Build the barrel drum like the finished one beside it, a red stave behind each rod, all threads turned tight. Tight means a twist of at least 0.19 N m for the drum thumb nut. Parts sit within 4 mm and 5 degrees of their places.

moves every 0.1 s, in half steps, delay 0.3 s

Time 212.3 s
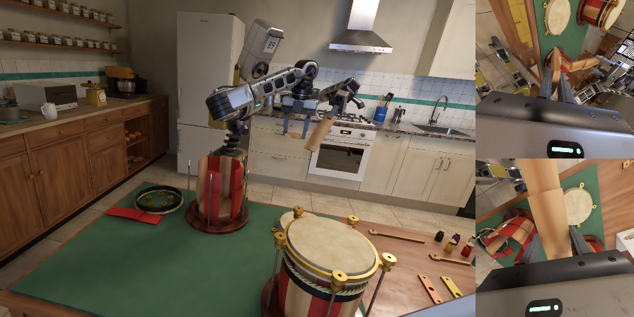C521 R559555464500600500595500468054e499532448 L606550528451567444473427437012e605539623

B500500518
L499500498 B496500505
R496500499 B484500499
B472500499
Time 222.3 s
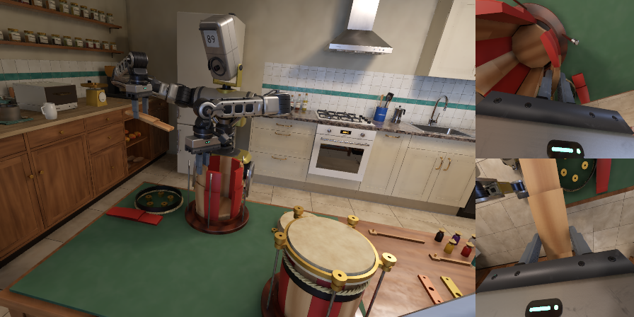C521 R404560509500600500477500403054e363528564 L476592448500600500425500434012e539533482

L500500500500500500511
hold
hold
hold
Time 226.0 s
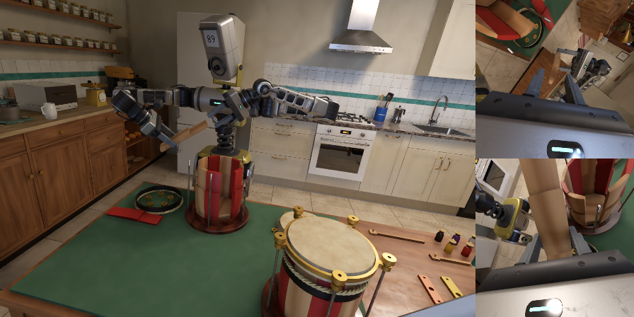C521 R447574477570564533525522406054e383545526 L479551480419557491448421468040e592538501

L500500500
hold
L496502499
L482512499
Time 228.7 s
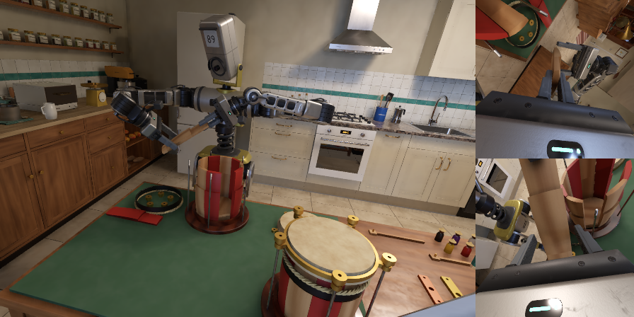C521 R446573476570563533525522406075e383544526 L470558479418557491448421468012e585539495

R465470484499500502500 L478510467509486496500
R463478484498502506500 L460510440514474493500
R467492483499502512500e512476493 L452510417521462491500
R468506481499504518500 L460508409523456490500e434474470
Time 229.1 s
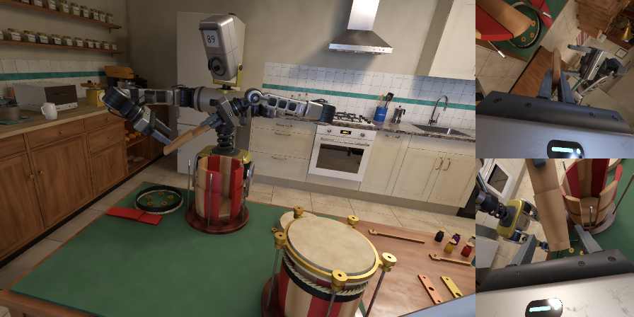C521 R440568473570563533525522406075e385542525 L470559478419558490448422465012e583539494

R463516478498506524500 L478508413523456490500e446474479
R454534471494510529497 L493506428520462493500e462482488
R447552465493512535500 L501506444516470496500e475488493
R446564461494512538500 L510504449516470496500
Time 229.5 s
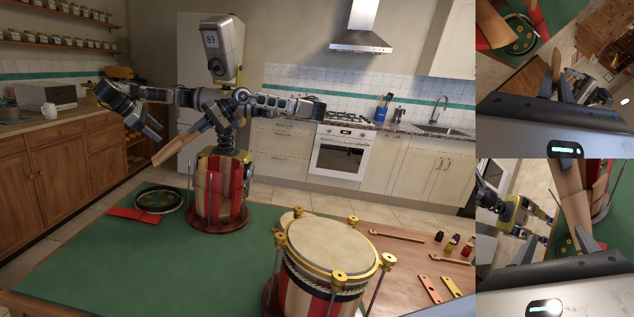C521 R433567469564570531520523405075e388537523 L462561461428566479456433441012e570534488

R448576461494512538500 L518506443519464493500
R452586462493514535500 L531510432525458490500
R455588465491514535500 L542514428528452489500
R461590469489512534496 L548514438526454488500
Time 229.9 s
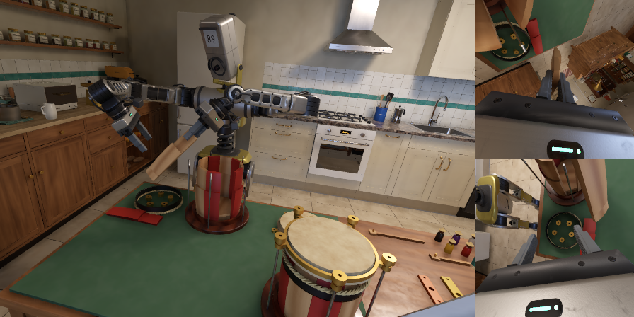C521 R422578462546586522507522403072e391537521 L463563448437572472470444423012e565531486

R464590472489512532500 L547512457522462489500
R467588475490514530500e506522493 L541512470520470489500
R471584476490514528500e510520494 L539514477518474488500
R476572481489510526500e508516494 L549518480521470485500e489490501
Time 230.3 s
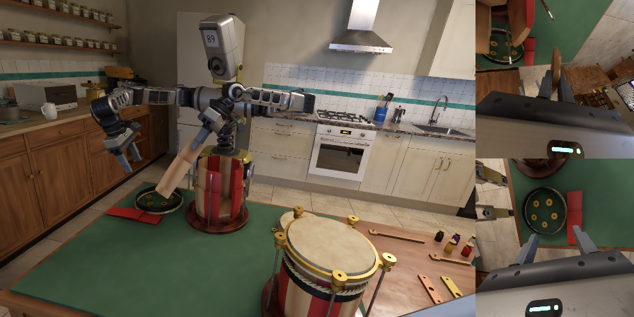C521 R413597454525596512493514401068e392542519 L472566434453583469494462408012e561530485

R483556487490508520500 L567526483528464481500e489490501
R488542491494506515500 L579530492533460476500e484490498
R493538496495506509500 L583540508535460468500
R497538497497504505500 L576540518534466468500
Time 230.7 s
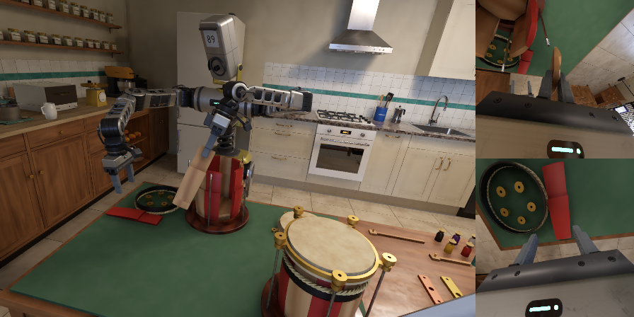C521 R407614449506600503482504402068e394546518 L482570430468591474512477404012e558528485

R498542499 L561536527529474470500
R500536500 L541526524520484480500
R500518500 L520512512509494490500
L505502503503498497500
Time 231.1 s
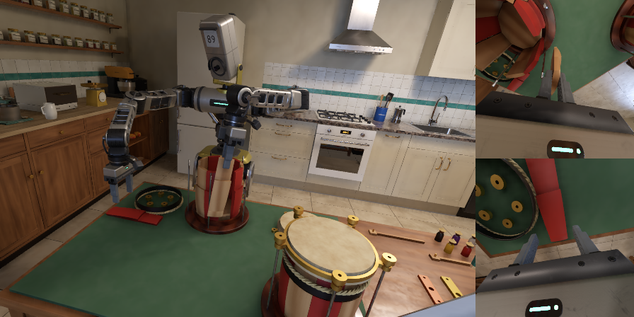C521 R406622448500600500479500402068e395550517 L498578432493600493536496407012e555528484

hold
L498500499
hold
hold
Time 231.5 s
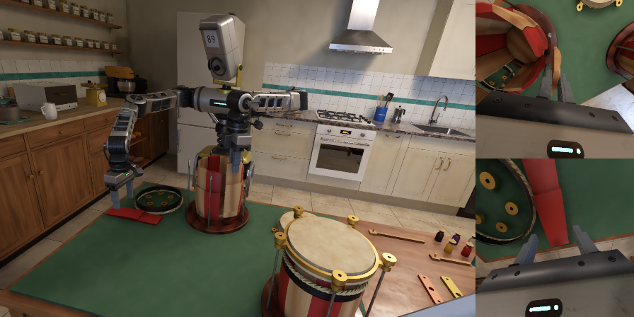C521 R406626449500600500479500402068e395552517 L502580435500600500541500409012e554528484

R500518500 L491508518
R498536499 L484516535
R498544501 L484520535
R500540500 L488518528
R502538501 L491520518
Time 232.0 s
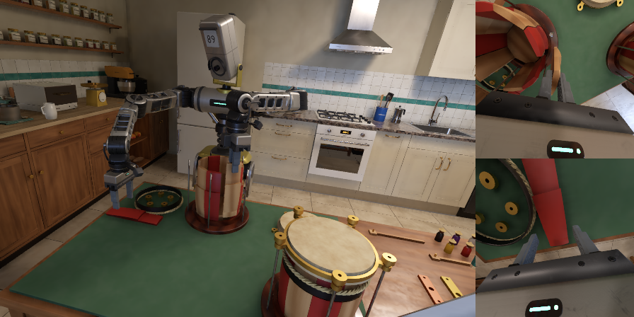C521 R406628449500600500479500402068e396554517 L501581437500600500540500409012e556529484

R500534500 L495522511
R498522499 L498524506e502500501
R500508500 L499526502e500500500
L499526502
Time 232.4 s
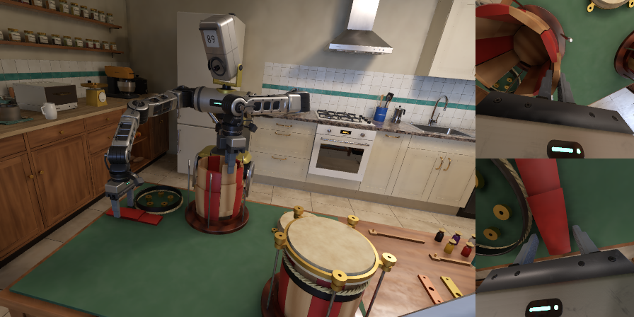C521 R406637449500600500479500402068e399559516 L498586442500600500540500409012e557530484

L500526500e498504499
L500516500
hold
hold
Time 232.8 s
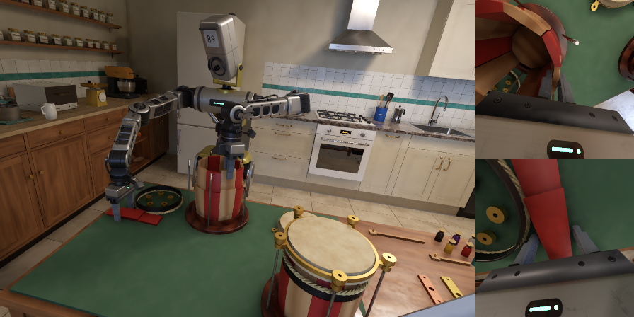C521 R406639449500600500479500402068e399560516 L498591443500600500540500409012e557531484

hold
R500500500500500500460 L500500500500500500511
R500500500500500500460
R500500500500500500460
hold
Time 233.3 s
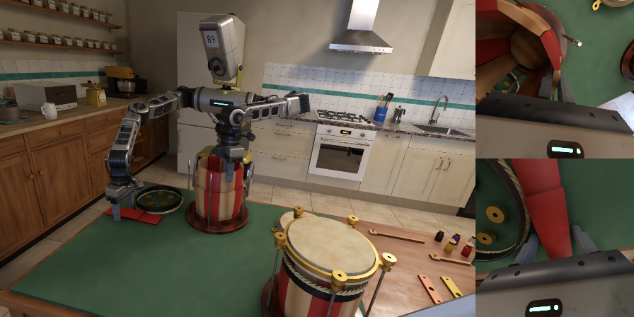C521 R406639449500600500479500402068e399560516 L498593443500600500540500409012e557531484

R500500500500500500460
R500500500500500500490
R500500500500500500490 L500484500
R500500500500500500490 L500454500
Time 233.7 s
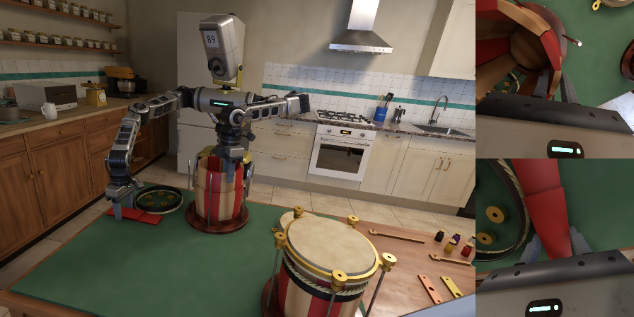C521 R406639449500600500479500402054e399560516 L498593443500600500540500409023e557531484

L499436502499502502500
L497440503499508504500
L497452505498514506500
L494464509498520508500
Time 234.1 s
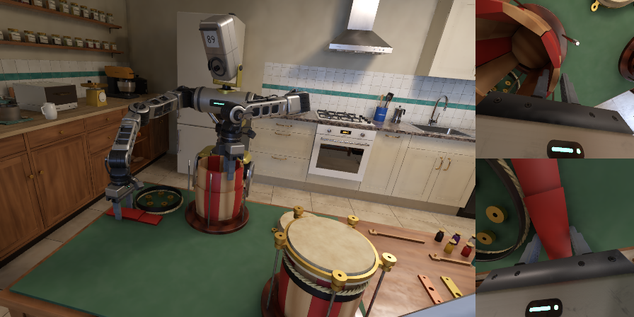C521 R406639449500600500479500402054e399560516 L498586443500600500540500409023e557528485

L491472512498522508500
L490476514498524508500e511490505
L490476516498524508500e512486507
L488478515495524509500
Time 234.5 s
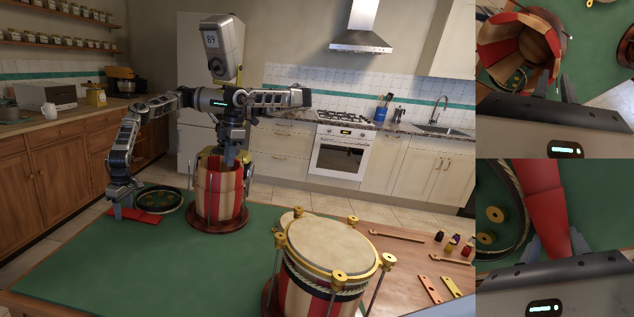C521 R406639449500600500479500402054e399560516 L497577444495600499530500404023e559525486

R500492500 L487478517495524509500
R500478500 L488478520495524509500
R500464500e490472499 L488480522495524509503
R500458500 L486480521495522509500
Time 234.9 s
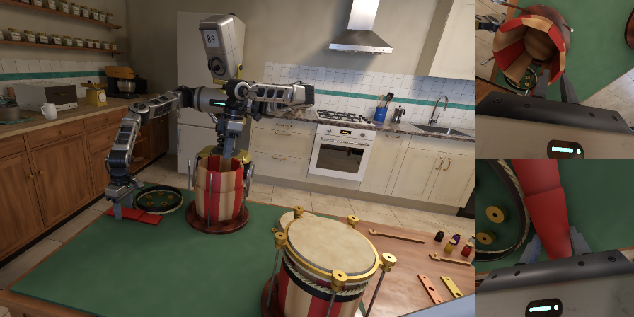C521 R406639449500600500479500402054e399559516 L495572447489599497512498401023e562523487

R502456501501498498500 L486482521494522507503
R505458503503496495500 L484482523494524507500
R509460506505494491500 L483482524494524509500
R512466507505494489500 L485482525494522509500
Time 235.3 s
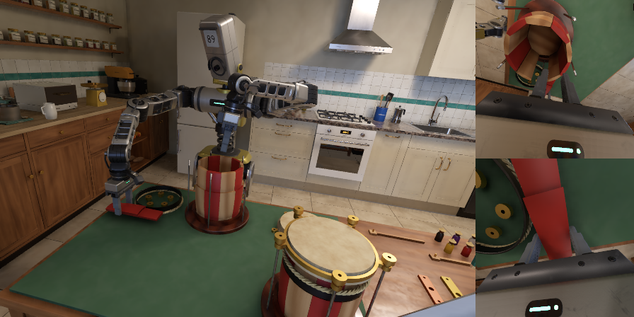C521 R406631449500600500479500402054e396554517 L492568452482598496495495400029e565523488

R512472509506494487500 L485484525494522509503
R512476507503494488500 L485484525492524508500
R514476510503494488500 L483486526492524508500
R519472513506492485500 L483484526492522508500
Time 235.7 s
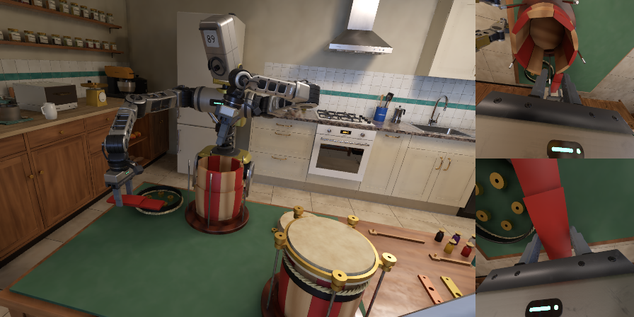C521 R408624450506600504483505402054e395551518 L488564457476597494479489403032e567523489

R524464519507490481500 L483484526492522508504
R531458523508488477500 L484486527492522506500
R538452529507486475500 L484486529490522508500
R545450533508484471500e482484512 L482486530490522508500
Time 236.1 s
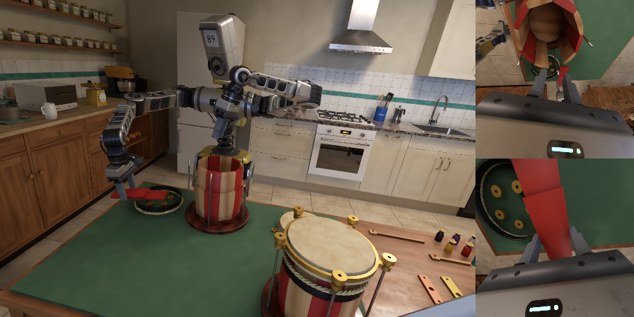C521 R411618453516598508489510401054e393550519 L484561462469595493463481409036e569523490

R548450536508484469500 L482486528490522508503e505492505
R550450536506484469500 L482484528490522508500e503490505
R550452538506486469500 L484484527490522508500
R552454539506486471500 L482486528488522507500
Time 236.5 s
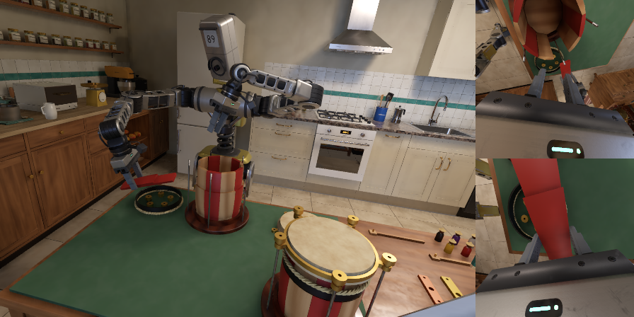C521 R420608459533593516503516401054e389547521 L481558468463593491450472418039e569522491

R552456539504486470500 L482488528488522507503
R552454539504488468500 L482486528488522507500
R550454538504488468500 L484484527488520507500
R550452536502488469500 L484484527488520507500
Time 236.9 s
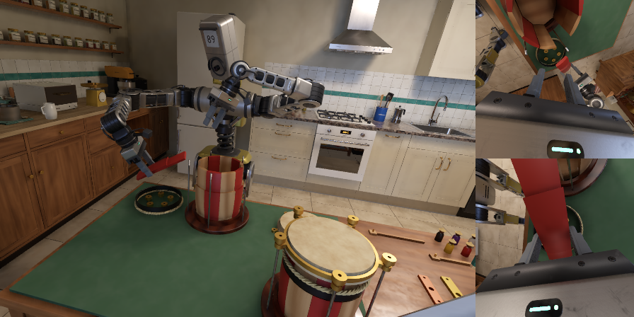C521 R430598467550583525517518403054e385547524 L477554474457590490439463430042e570522491

R546454535502488469500 L484484527488520507500
R539458531501490471500 L483484526486522507500
R533464525502494476500e492504508 L483482526484522506500
R528470520501496482500 L482480528484522506500
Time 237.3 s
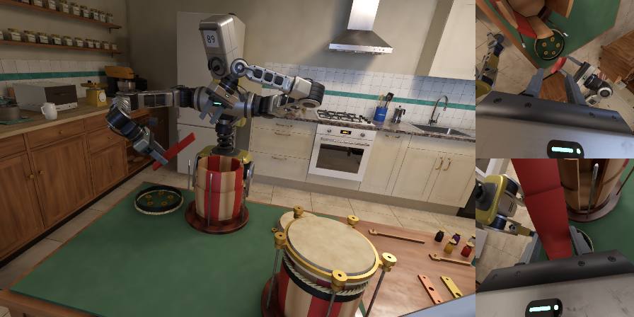C521 R441588476565569532530516406054e382550527 L473551480451586489432453444042e570521491

R517480513499496487500 L486484523488518505500
R507492506 L493492511
R502498501 L498498501498502501500
L500500500
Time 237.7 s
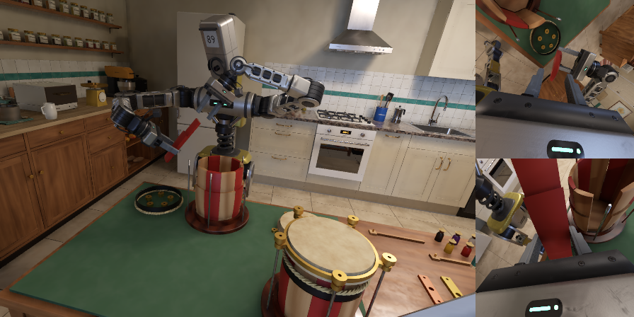C521 R447581481574557536536511407054e380550529 L469547486445583487426445461042e569521491

hold
hold
hold
L488516497
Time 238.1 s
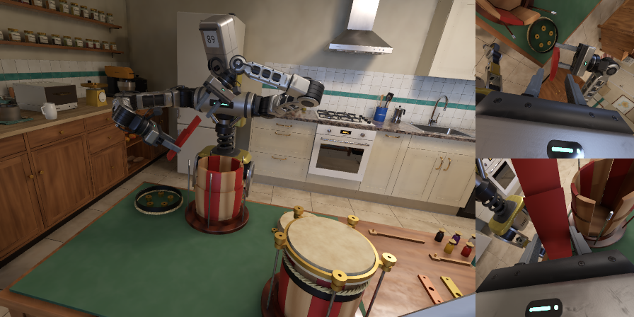C521 R448580481574556536537511408054e380551529 L469547486444582487426444464042e569521491

L477532494
L472540495
L474536495
L482528497
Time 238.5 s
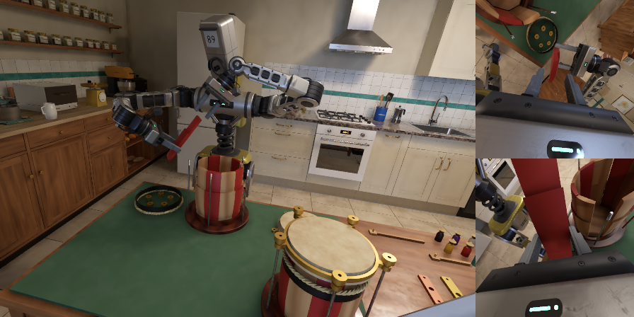C521 R448580481574556536537511408054e380551529 L467550486444582487426444464042e567522490

L488518497
L494508498
hold
hold
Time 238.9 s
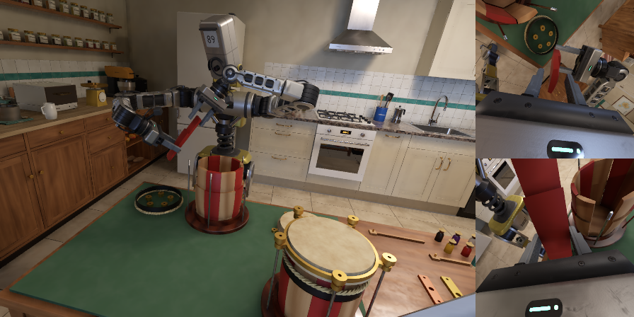C521 R448580481574556536537511408054e380551529 L462556485444582487426444464042e564524488

L500500500500500500460
L500500500500500500460
L500500500500500500475
hold
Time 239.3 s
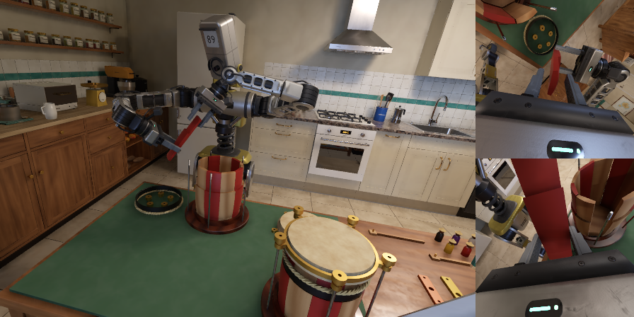C521 R448580481574556536537511408054e380551529 L462556485444582487426444464025e564524488

hold
hold
R500500500500500500521
hold
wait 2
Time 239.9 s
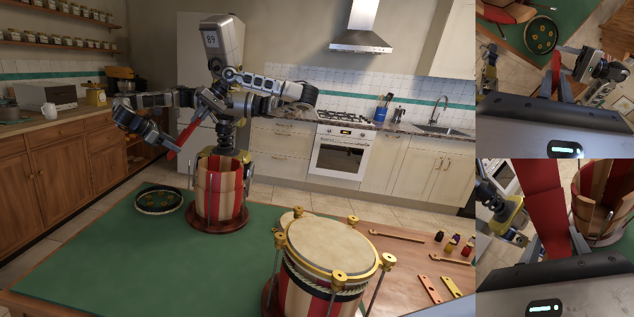C521 R448580481574557536537511408067e380551529 L462556485444582487426444464012e564524488

R494496498 L502500501
R485488494 L504502501
R476482489 L508504502
R469478485 L509506505e509496505
R463472484499500502500 L510498494499502496500
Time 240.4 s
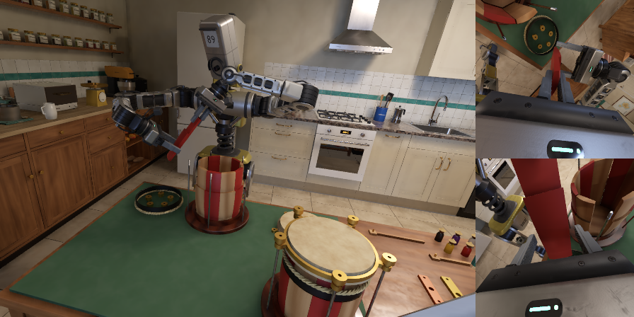C521 R447580481574557536537511408075e381550529 L462557485444582487426444464012e564524488

R455468484498500506500 L508480477500506485500
R454472488495500511500 L505460458499510475500
R459478497491500516500 L503444443498514468500
R460482512490500522500 L505434437499516467500
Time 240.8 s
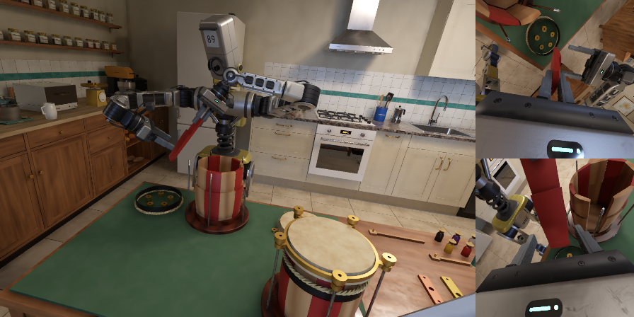C521 R440574478574557536537511408075e381547528 L464557484446583487424446465012e564522489

R452482524488500530500e475458533 L507430436501516467500
R443480543483500539500 L508438440500514469500
R433478563479500546500 L505452450501514473500
R429480580476500550500 L504468462500512477500
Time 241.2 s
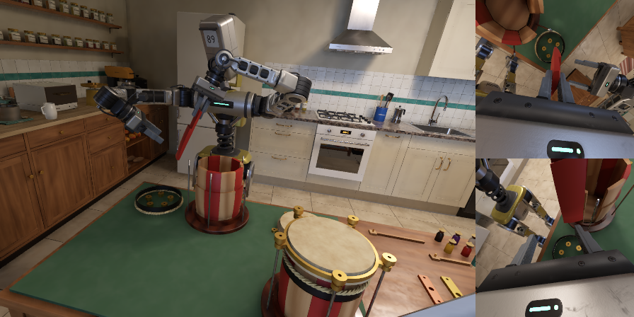C521 R431570478565569532535510407075e378540532 L466545472466594492410466473012e550514489

R430482589476500550500 L504482470501508482500
R434482592479498548500 L506492477500508484500
R437482589481498547500e470486589 L505498483502508484500
R442482578483500541500e479490579 L504504486502508484500
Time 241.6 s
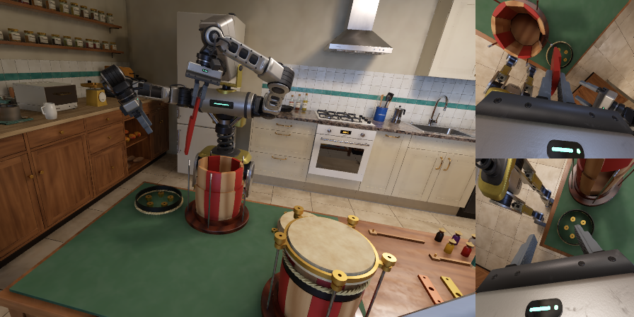C521 R416565492538591518532505406075e367533549 L467535462484599497403484482012e535510491

R450484561485500533500 L503512488502508484500
R465488538491500525500 L504514493501506488500
R484494514497500512500
R498498501
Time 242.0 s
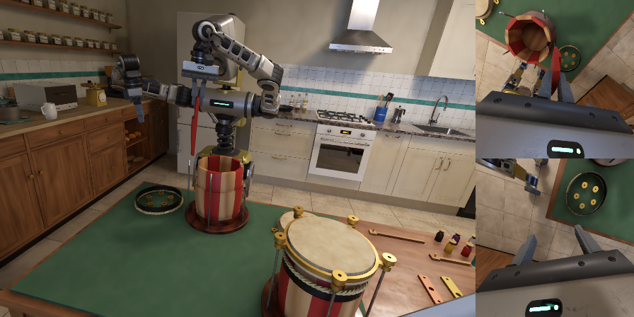C521 R403562509508600503531500405075e362532566 L468536459496600499401496488012e527510492

hold
hold
hold
hold
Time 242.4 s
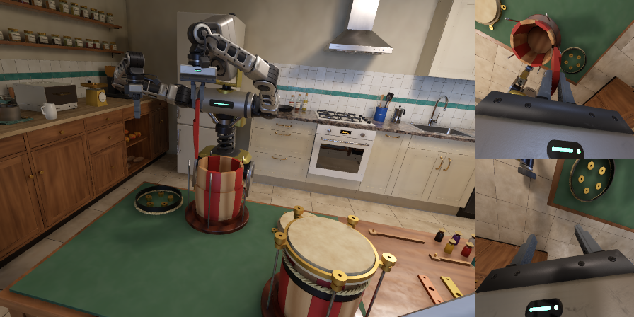C521 R399560512500600500531500405075e362532568 L469537458500600500401500490012e526510492

L500528500
L500558500e526520482
L502580499e531528477
L502584499e527534476
L500586500e523538477
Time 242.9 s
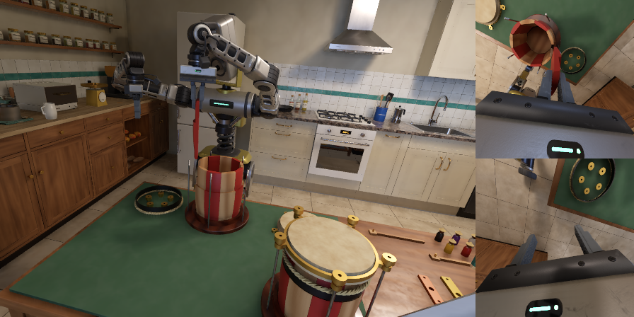C521 R399560512500600500532500405075e362532568 L468539459500600500401500490012e527511492

L500586500e520538480
L500586500e517538484
L502586501e512538485
L500582500e509534488
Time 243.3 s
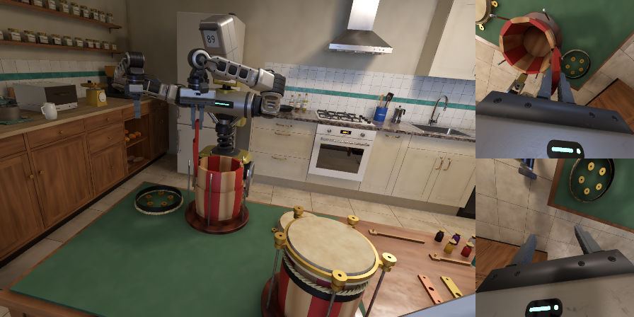C521 R399560512500600500532500405075e362532568 L469559458500600500401500490012e534520486

L502576499
L504556501
L508538500
L510528501
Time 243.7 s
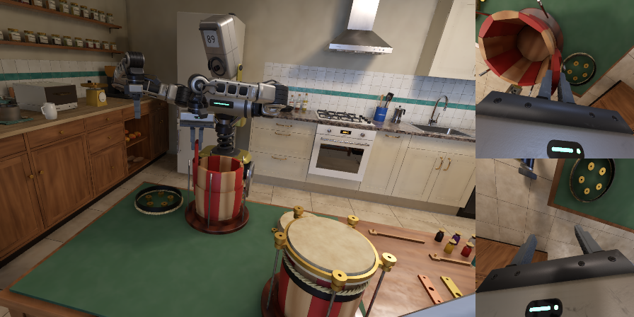C521 R399560512500600500532500405075e362532568 L469577458500600500401500490012e537528483

L508524500
L506524502
L502526501
L500528500
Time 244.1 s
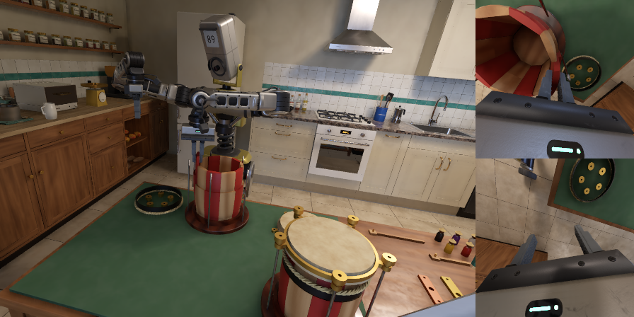C521 R399560512500600500532500405075e362532568 L470586458500600500401500490012e539531482

L500526500
L500516500
hold
hold
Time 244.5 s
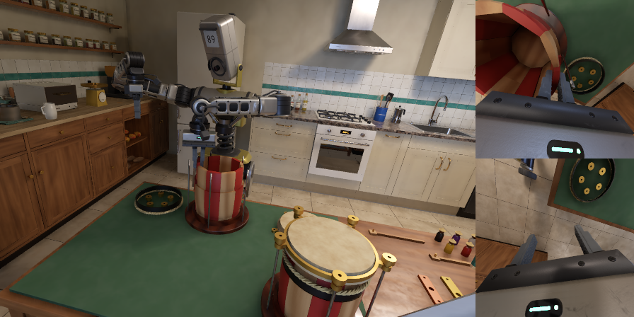C521 R399560512500600500532500405075e362532568 L471591458500600500401500490012e539534482

hold
L500500500500500500511
hold
hold
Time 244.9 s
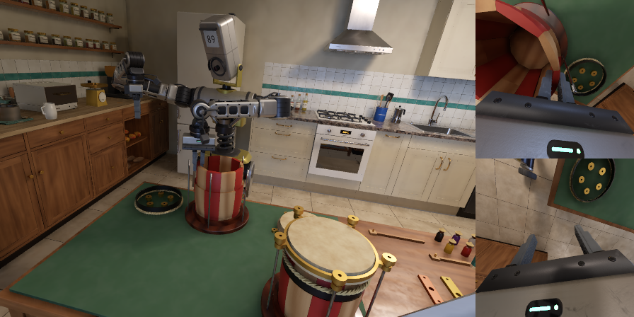C521 R399560512500600500532500405075e362532568 L471593458500600500401500490012e539535482

hold
R502510492 L500484500
R504528476500498500500 L500454500
R509546459 L497430505498504499500
